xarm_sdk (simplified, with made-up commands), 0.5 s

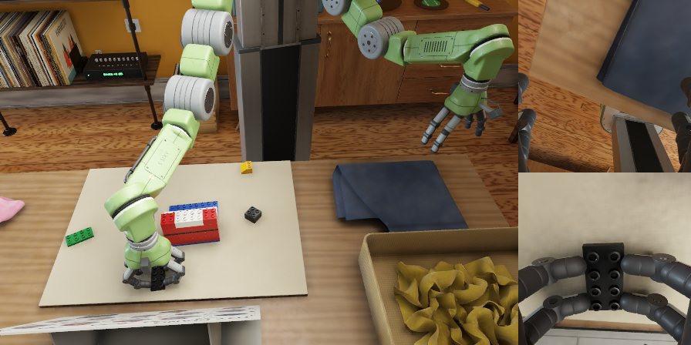R 577 -464 12, 0 0 -100, 9 100 0, 26, tips 18 -21 130, 18 21 130, -18 21 130, -18 -21 130. L 427 326 143, 0 0 -100, 20 -98 0, 126, tips 18 74 147, 18 -74 147, -18 -74 147, -18 74 147. Base. Camera 1099 -332 824, -69 15 -71, 23 97 -2
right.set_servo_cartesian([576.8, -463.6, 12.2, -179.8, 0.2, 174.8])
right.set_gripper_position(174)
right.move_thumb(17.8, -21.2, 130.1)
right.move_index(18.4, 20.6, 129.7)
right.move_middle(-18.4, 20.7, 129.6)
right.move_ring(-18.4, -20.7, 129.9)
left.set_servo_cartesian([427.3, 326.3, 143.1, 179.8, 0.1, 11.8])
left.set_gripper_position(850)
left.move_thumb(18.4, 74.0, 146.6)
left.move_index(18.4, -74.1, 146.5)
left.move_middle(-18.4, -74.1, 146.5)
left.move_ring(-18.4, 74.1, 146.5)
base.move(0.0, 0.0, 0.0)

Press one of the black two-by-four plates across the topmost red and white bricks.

right.set_servo_cartesian([556.4, -450.6, 82.0, -180.0, -0.2, 190.9])
right.set_gripper_position(76)
right.move_thumb(18.0, -15.8, 127.3)
right.move_index(18.4, 10.3, 124.9)
right.move_middle(-18.4, 10.1, 124.6)
right.move_ring(-18.4, -9.9, 124.9)
left.set_servo_cartesian([427.1, 326.4, 143.2, 179.8, 0.2, 11.8])
